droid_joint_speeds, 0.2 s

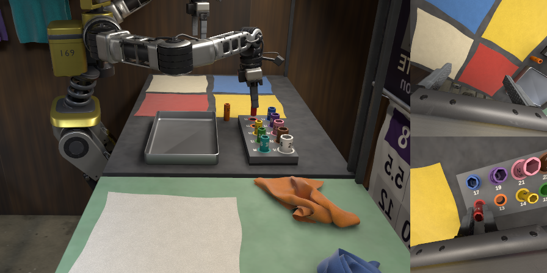R joints 92 60 -89 92 85 -88 48, 497 -343 86, 13 -4 -99, -27 -96 0, 19. L joints 117 14 -90 87 -64 97 -105, 403 7 243, 0 0 -100, 0 -100 0, 110. Torso joints 367. Base. Camera 15 -1429 507, 25 87 -42, 96 -27 1

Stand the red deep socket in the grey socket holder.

[-0.06, 0.00, -0.01, 0.01, -0.03, 0.06, 0.01, 1.00, 0.00, 0.00, 0.00, 0.00, 0.00, 0.00, 0.00, 0.00, 0.000, 0.000, 0.000, 0.00]
